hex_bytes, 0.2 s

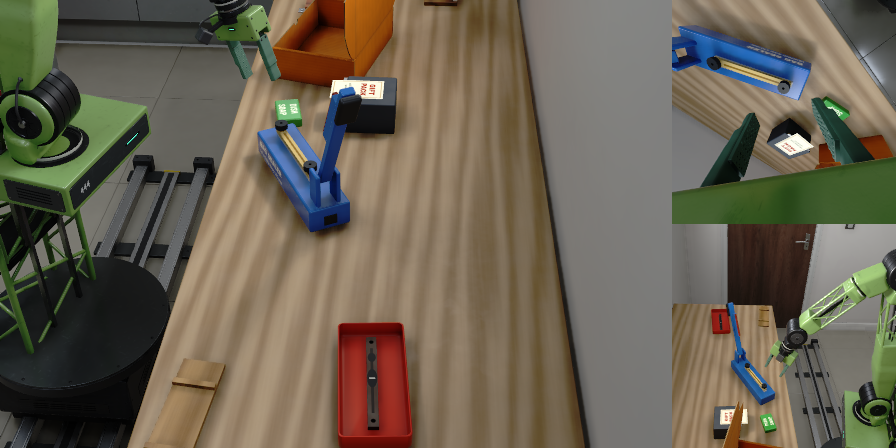R -163 893 1593, 29 95 -8, -75 28 60, 70. Base. Camera 1088, -1 62 78, 100 2 0

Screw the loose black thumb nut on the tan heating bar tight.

8058007F88047F3804547800800800
